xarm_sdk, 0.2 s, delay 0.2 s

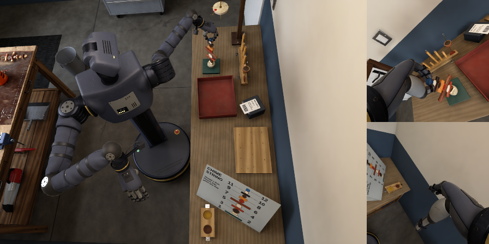R 496 -75 1363, 0 0 -100, 100 0 0, 96, tips 15 -12 123, 21 106 124, 4 106 125, -13 107 122, -28 104 102. L -228 630 1094, 0 -1 -100, -43 -90 1, 14, tips 16 -32 124, 23 -62 125, 6 -62 124, -10 -41 57, -22 -40 52. Camera 783 125 2424, -39 7 -92, 43 90 -12
right.set_servo_cartesian([496.4, -75.2, 1362.8, -180.0, 0.0, 90.0])
right.set_gripper_position(850)
right.move_thumb(14.9, -12.0, 123.1)
right.move_index(21.1, 105.6, 124.2)
right.move_middle(3.9, 106.2, 125.3)
right.move_ring(-12.5, 106.7, 121.6)
right.move_little(-28.1, 104.4, 102.2)
left.set_servo_cartesian([-227.9, 630.2, 1093.6, 179.5, 0.0, -25.3])
left.set_gripper_position(128)
left.move_thumb(16.3, -32.3, 123.6)
left.move_index(23.0, -61.8, 124.9)
left.move_middle(6.2, -61.6, 124.3)
left.move_ring(-9.7, -41.2, 57.0)
left.move_little(-21.6, -40.3, 51.9)

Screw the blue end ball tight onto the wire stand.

right.set_servo_cartesian([496.5, -74.4, 1362.7, -180.0, 0.0, 90.0])
left.set_servo_cartesian([-227.2, 631.7, 1094.6, 180.1, 0.0, -68.0])
left.set_gripper_position(4)
left.move_thumb(14.6, -44.3, 120.2)
left.move_index(22.3, -57.6, 123.7)
left.move_middle(6.1, -57.2, 122.5)
left.move_ring(-10.7, -42.9, 55.4)
left.move_little(-21.8, -42.0, 50.3)
